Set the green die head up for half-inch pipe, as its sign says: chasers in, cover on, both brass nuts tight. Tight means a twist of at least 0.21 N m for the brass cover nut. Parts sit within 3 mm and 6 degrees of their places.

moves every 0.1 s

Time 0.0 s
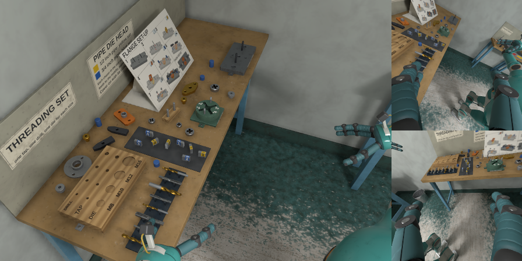C548 R610682405413548509519516597126t500425646i512574647m488574647e695713432 L488667329535547581592465481126t500575645i512426647m488426647e489706254

hold
hold
L501501503499500500500
L503503506497499501500e499496502
L505504510495498501500e498495505
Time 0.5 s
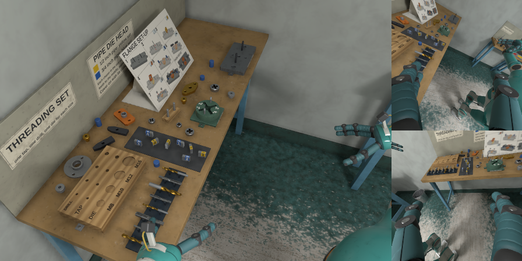C548 R610682405413548509519516597126t500425646i512574647m488574647e695713432 L489668330534549580592465482126t500575645i512426647m488426647e489705255

L506506513493497502500e497495508
L507508516492496503500e497493508
L507510518491495503500e497490508
L508511519490493504500e498487506
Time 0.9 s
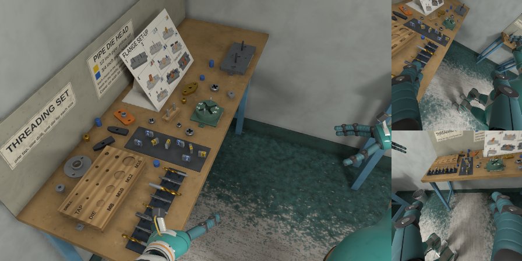C548 R610682405413548509519516597126t500425646i512574647m488574647e695713432 L492671337527560575594467492126t500575645i512426647m488426647e487701258

L509512519489492505500e499485506
L509513518489491505500e499485507
L507514517490490506500e499484508
L506515516490489508500e499485508
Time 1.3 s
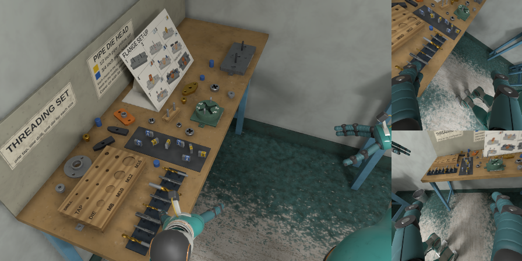C548 R610682405413548509519516597126t500425646i512574647m488574647e695713432 L495677345512573567596475510126t500575645i512426647m488426647e487695261

L505513513491488509500e500483507
L503514511492487508500e502482502
L502514508493487508500e503482500
L500513505495487509500e503484501
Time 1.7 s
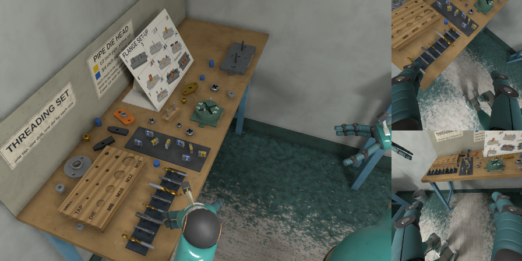C548 R610682405413548509519516597126t500425646i512574647m488574647e695713432 L496683349490581557595491531126t500575645i512426647m488426647e488687263

L498512503496487509500e503486500
L497511501497487509500e504486497
L497510499498488508500e504488496
L497508498499489507500e504488496
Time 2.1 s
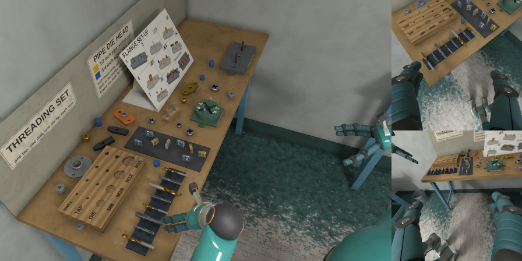C548 R610682405413548509519516597126t500425646i512574647m488574647e695713432 L494688350468581549587505549126t500575645i512426647m488426647e489681262

L497507497500490507500e504490495
L497507496501492506500e504493495
L497506496501493505500e503495495
L497505497501494504500e503495496
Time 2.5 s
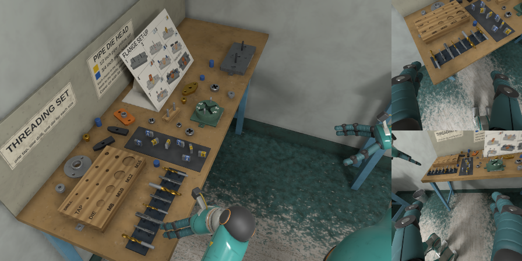C548 R610682405413548509519516597126t500425646i512574647m488574647e695713432 L492691349454577545579512560126t500575645i512426647m488426647e491677260

L498504497501495503500e502497497
L499502498501497502500e502497498
L499501499500498501500
hold
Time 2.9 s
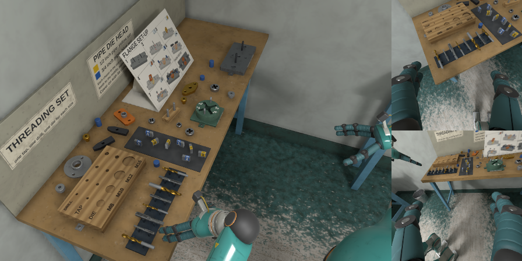C548 R610682405413548509519516597126t500425646i512574647m488574647e695713432 L492692348449574543575514565126t500575645i512426647m488426647e491676260

L500501500
hold
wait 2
B503500501
B510499502
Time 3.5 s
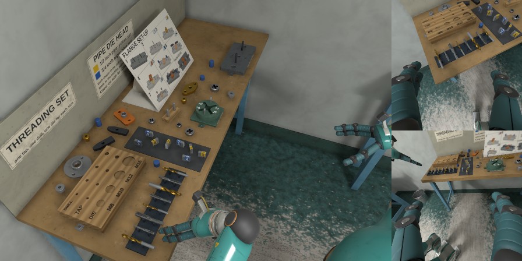C548 R610682405413548509519516597126t500425646i512574647m488574647e694713432 L492692348449574543575514565126t500575645i512426647m488426647e491676260

B519498504
L498501502500500500500 B529498505
B538497507
B546496509
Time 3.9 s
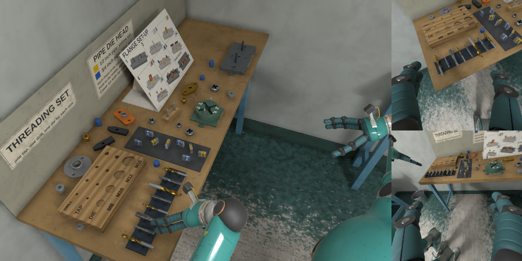C548 R602682414412548508517516597126t500425646i512574647m488574647e686713443 L484692355448574542574514566126t500575645i512426647m488426647e485676267

B552496511
B558496512
B563495513
B566495513
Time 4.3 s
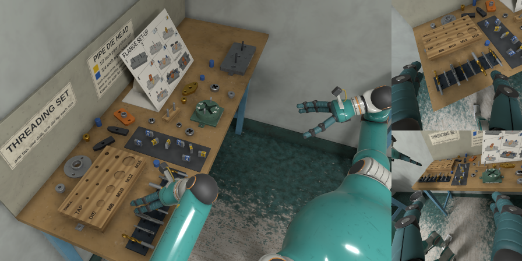C548 R583682434412548504514516598126t500425646i512574647m488574647e666713465 L468692370447574541571514569126t500575645i512426647m488426647e472676282

B567495513
B568495514
B567495514
B564495513
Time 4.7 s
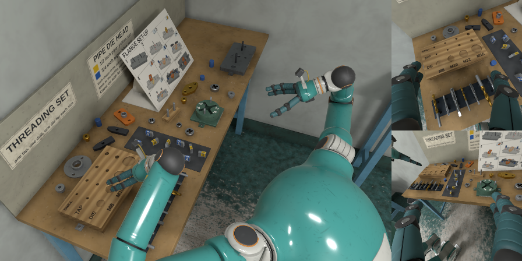C548 R560682456412548501510516598126t500425646i512574647m488574647e642713491 L447692388445574538568514572126t500575645i512426647m488426647e456676300

B560495512
B555496511
B549497510
B542497508
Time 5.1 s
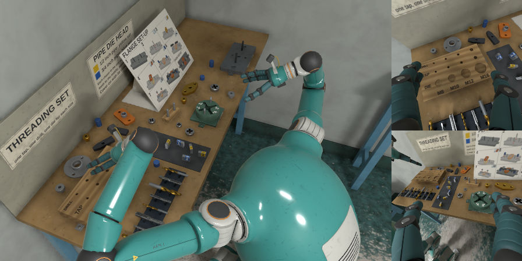C548 R540682474412548498506516598126t500425646i512574647m488574647e621713511 L430692402444574536566514574126t500575645i512426647m488426647e441676314

B534497507
B525498505
L502499499 B515499503
B506499501
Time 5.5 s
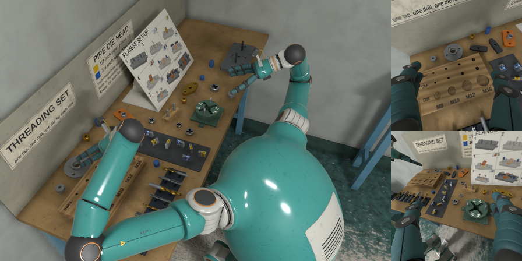C548 R531682482412548496505516599126t500425646i512574647m488574647e611713521 L421692408443575535565514575126t500575645i512426647m488426647e434676321

hold
hold
hold
hold
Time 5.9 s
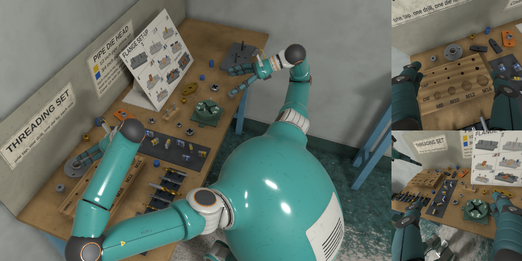C548 R531682482412548496505516599126t500425646i512574647m488574647e611713521 L422692408443574535565514575126t500575645i512426647m488426647e434676321

hold
R500500500
R499500501499500500500
R497500502498499499500e494502502
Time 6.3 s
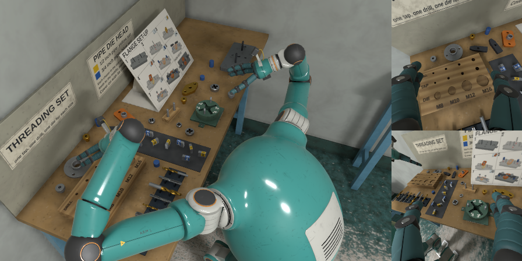C548 R531682482412548496504517598126t500425646i512574647m488574647e611713521 L422692408443574535565514575126t500575645i512426647m488426647e434676321

R494500503498498498500e490502504
R492500504498498498500e489501504
R491500504497498498500e487502504
R489500504496497497500e484503505
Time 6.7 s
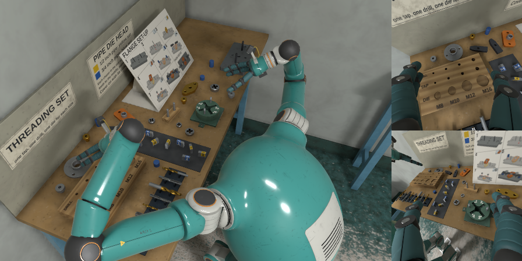C548 R527682484414550491502521598126t500425646i512574647m488574647e606714522 L422692408443574535565514575126t500575645i512426647m488426647e434676321

R486501505496496496500e481501505
R484502505496496495500e478500505
R481503503497496495500e475499505
R479504502497495494500e472499505
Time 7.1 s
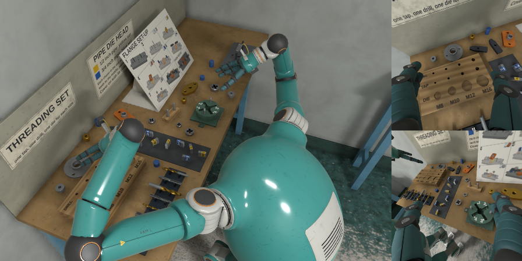C548 R520684485419556482497527596126t500425646i512574647m488574647e596714525 L422692408443574535565514575126t500575645i512426647m488426647e434676321

R477505500497495492500e470496505
R475505499498495491500e469492504
R473506497500494491500e467492503
R472508495501493490500e465489501
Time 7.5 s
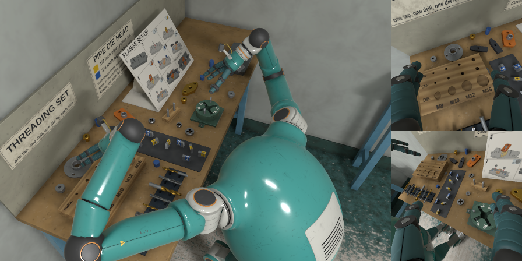C548 R509687484430566474492529595126t500425646i512574647m488574647e582711527 L422692408443574535565514575126t500575645i512426647m488426647e434676321

R471508493502494489500e466486500
R471509491504495489500e465483498
R472510489505495489500e468482497
R474510489506495488500e468480495
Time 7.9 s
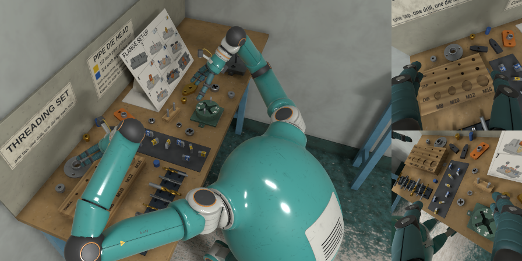C548 R496691480445579473489525596126t500425646i512574647m488574647e567704526 L422692408443574535565514575126t500575645i512426647m488426647e434676321

R476510489508496488500e469477493
R477511490509496488500e471478492
R479511491510497489500e474477491
R481510492511498489500e474477489
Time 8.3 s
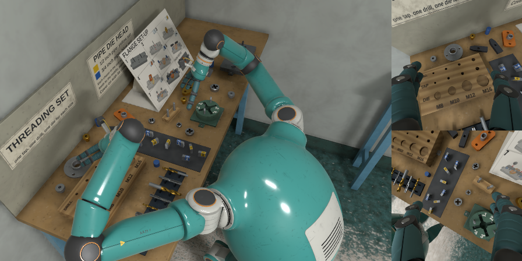C548 R487697476462591483488513598126t500425646i512574647m488574647e554694523 L422692408443574535565514575126t500575645i512426647m488426647e434676321

R483508494512499490500e478475489
R486507496512500491500e481476488
R488506498511500492500e484478488
R490505499511501492500e487479489
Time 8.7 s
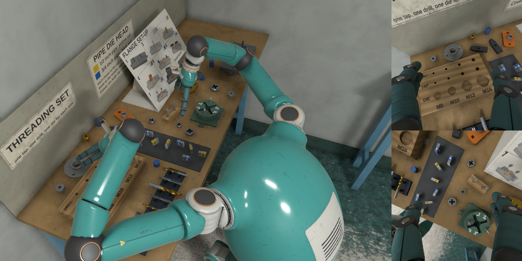C548 R482700476476597500488498599126t500425646i512574647m488574647e545684517 L422693408443575535565514575126t500575645i512426647m488426647e434676321

R492504500510501493500e486482488
R493500501509501495500e491482490
R495502502508501496500e493487492
R496501503507501497500e494490493
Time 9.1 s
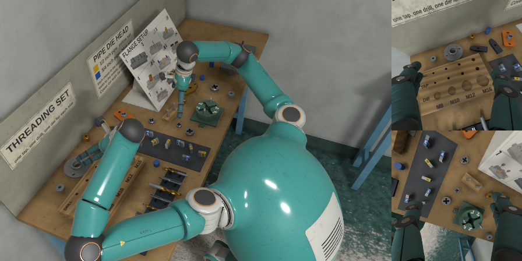C548 R479701477484598513489485598126t500425646i512574647m488574647e541676513 L422692408443574535565514575126t500575645i512426647m488426647e434676321

R497500502505501497500e496490494
R498501501503501498500
hold
hold
hold
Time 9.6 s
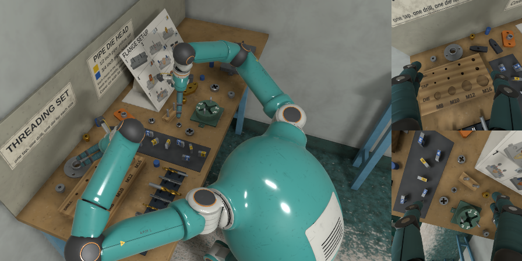C548 R478701477486598517490482598126t500425646i512574647m488574647e539674511 L422692408443574535565514575126t500575645i512426647m488426647e434676321

R495503495499500499500t500507500i500493500m500493500e497495496
R488507488497500497500t500512500i500488500m500488500e494490492
R478513478494500495500t500511500i500489500m500489500e484488484
R470519470492500494500t500509499i500490499m500490499e478488478
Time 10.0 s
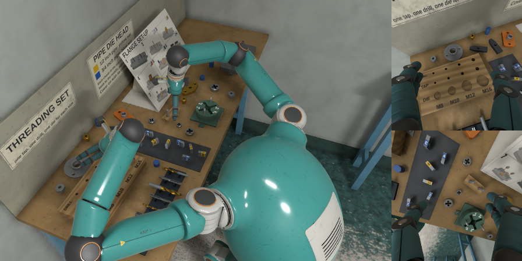C548 R473704472491599512489487599110t500436646i512563647m488563647e536670507 L422692408443574535565514575126t500575645i512426647m488426647e434676321

R467525469491500494500t500507500i500489500m500489500e471499476
R470527472492500494500t500506500i500489500m500489500
R479528480494500496500t500506500i500488500m500488500
R488525488496500498500t500507500i500489500m500489500
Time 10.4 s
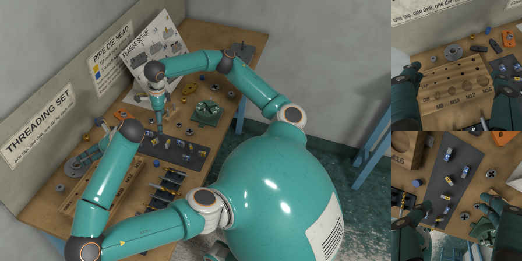C548 R461716460499600502489498599089t500444646i512550647m488550647e524673498 L422692408443574535565514575126t500575645i512426647m488426647e434676321

R495516495t500507500i500489500m500489500
R498509498t500508500i500488500m500488500
R500504500t500508500i500488500m500488500
Rt500509500i500488500m500488500
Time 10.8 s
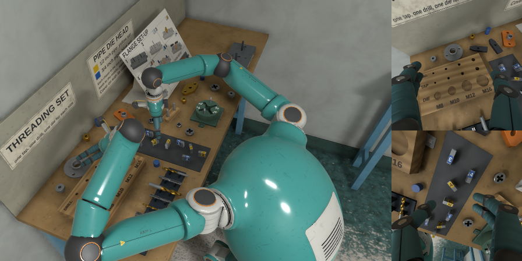C548 R460721459500600500489500599066t500453646i512536647m488536647e522676498 L422692408443574535565514575126t500575645i512426647m488426647e434676321

Rt500509500i500488500m500488500
R500500500t500510500i500488500m500488500
Rt500512500i500488500m500488500
Ri500495500m500495500
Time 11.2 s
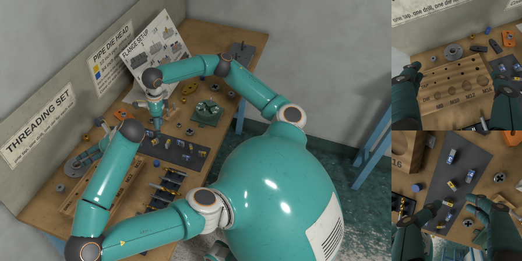C548 R460721459500600500489500599041t500465646i512522647m488522647e522676498 L422692408443574535565514575126t500575645i512426647m488426647e434676321

Rt500507500i500495500m500492498
Rt500507501i500495500m500492498
Rt500507500m500492497
Rt500507500i500496500m500492497
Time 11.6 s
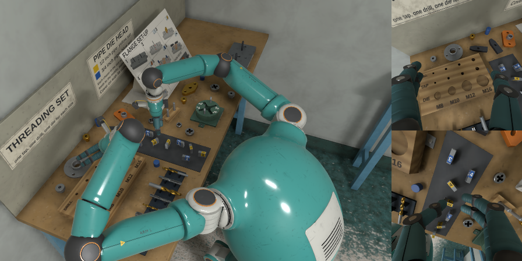C548 R460721459500600500489500599024t500474646i512517647m488514645e522676498 L422692408443574535565514575126t500575645i512426647m488426647e434676321

Rt500508499m500492497
Rt500507499m500492497
Rm500493497
Rm500493497
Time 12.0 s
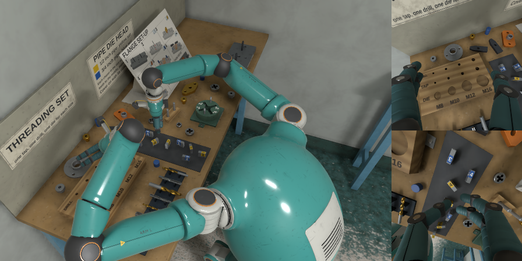C548 R460721459500600500489500599011t500482645i512514647m488505641e522676498 L422692408443574535565514575126t500575645i512426647m488426647e434676321

Rm500493496
Rm500493496
Rm500493496
Rm500494496
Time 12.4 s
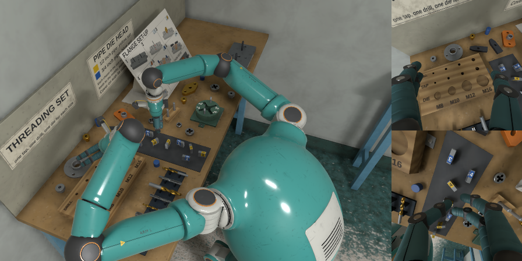C548 R460721459500600500489500599006t500483645i512514647m488497637e522676498 L422692408443574535565514575126t500575645i512426647m488426647e434676321

Rm500495496
hold
hold
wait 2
R500503500
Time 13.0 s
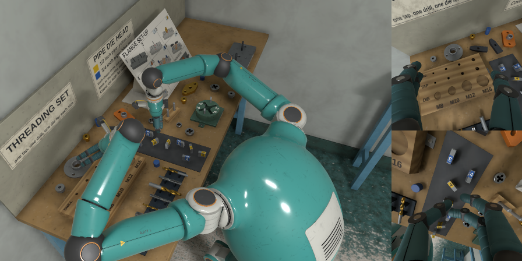C548 R460721459500600500489500599004t500483645i512514647m488492633e522676498 L422692408443574535565514575126t500575645i512426647m488426647e434676321

R499506499500499500500
R498510498
R498514498
R498517498500499500500
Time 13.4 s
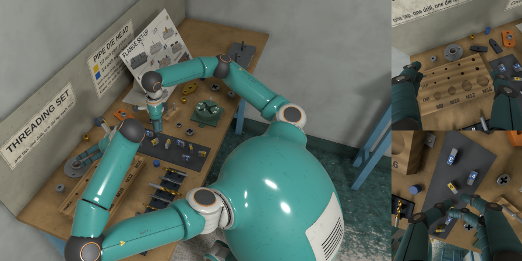C548 R459725458500600500488500599004t500483645i512514647m488492633e522679498 L422692408443574535565514575126t500575645i512426647m488426647e434676321

R497518498
R498517498500499500500
R499515498
R499513499
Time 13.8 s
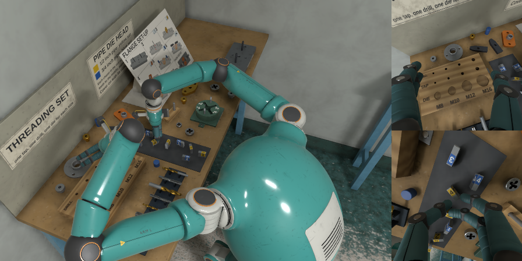C548 R458732458500600500487500599004t500483645i512514647m488492633e521683499 L422692408443574535565514575126t500575645i512426647m488426647e434676321

R499511500
R500507500
R500505500
hold
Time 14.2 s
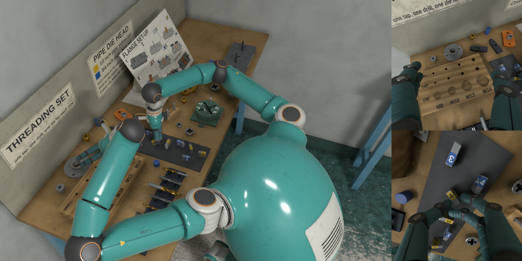C548 R458736458500600500486500599004t500483645i512514647m488492633e520685499 L422692408443574535565514575126t500575645i512426647m488426647e434676321

hold
hold
Rt500506500i500492497
hold
Rt500506499i500493497
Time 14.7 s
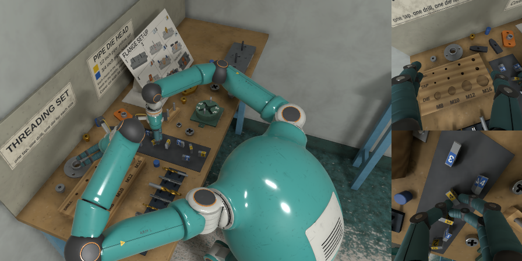C548 R458736458500600500486500599000t500485646i512509645m488493634e520685499 L422692408443574535565514575126t500575645i512426647m488426647e434676321

Rt500508498i500494498
Rt500508498i500494498
Rt500509498i500494498
Rt500509497i500493498
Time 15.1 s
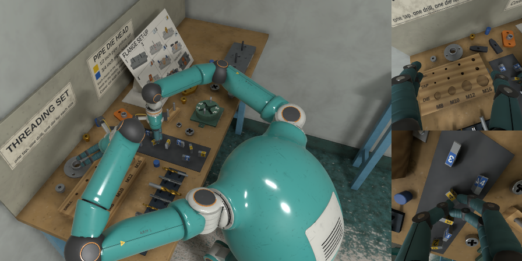C548 R458736458500600500486500599000t500487646i512508645m488494634e520685499 L422692408443574535565514575126t500575645i512426647m488426647e434676321

Rt500510496i500493497
Rt500512495
Rt500512494
hold
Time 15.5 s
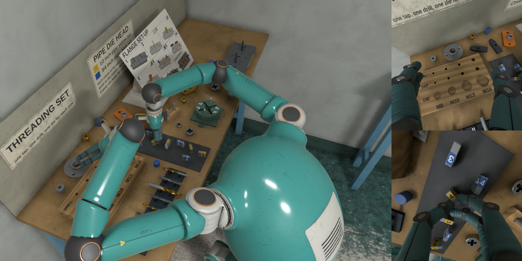C548 R458736458500600500487500599000t500489646i512508645m488494634e520685499 L422692408443574535565514575126t500575645i512426647m488426647e434676321

hold
R500496500e501494499
R501491500
R503481502500498500500
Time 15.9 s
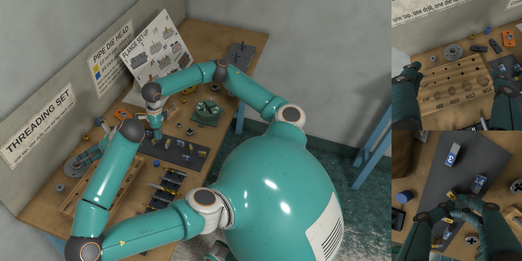C548 R458734458500600500487500599000t500489645i512509645m488495634e521683499 L422692408443574535565514575126t500575645i512426647m488426647e434676321

R507472505500495500500
R514465510500491500500
R522462516500486500500
R529466522500481500500e526483518
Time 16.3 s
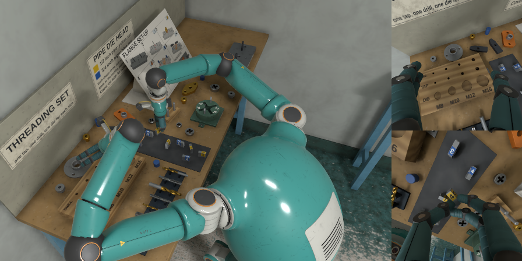C548 R464720462500600500474500596000t500489645i512509645m488495634e526677502 L422692408443574535565514575126t500575645i512426647m488426647e434676321

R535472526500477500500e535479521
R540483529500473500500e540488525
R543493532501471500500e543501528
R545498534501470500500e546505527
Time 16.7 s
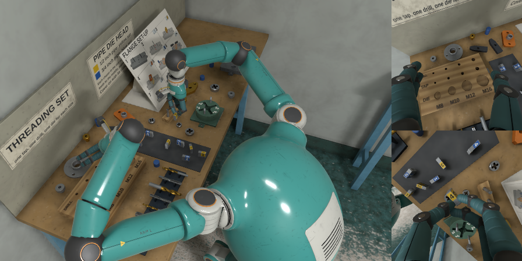C548 R481712474499600500439500579000t500489645i512509645m488495634e543672513 L422692408443574535565514575126t500575645i512426647m488426647e434676321

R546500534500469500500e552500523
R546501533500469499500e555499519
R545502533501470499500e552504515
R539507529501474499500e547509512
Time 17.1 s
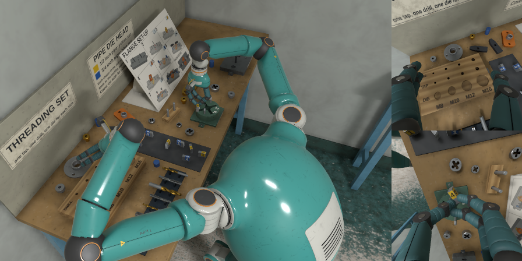C548 R502712489500600500410500544000t500491644i512505644m488495635e566673521 L422692408443574535565514575126t500575645i512426647m488426647e434676321

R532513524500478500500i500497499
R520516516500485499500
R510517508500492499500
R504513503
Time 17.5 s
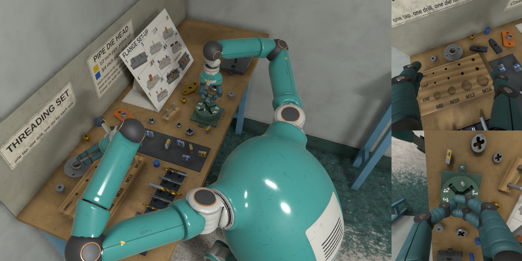C548 R512719496500600500402500521000t500492644i512503643m488495635e579677524 L422692408443574535565514575126t500575645i512426647m488426647e434676321

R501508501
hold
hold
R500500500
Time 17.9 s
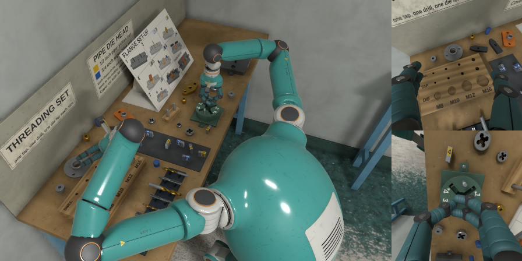C548 R512721496500600500402500521000t500492644i512503643m488495635e580678524 L422692408443574535565514575126t500575645i512426647m488426647e434676321

hold
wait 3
R503501498500503500500t500489502i500515504m500523512
R507502495500506500500
R512504491500512500500t500490501
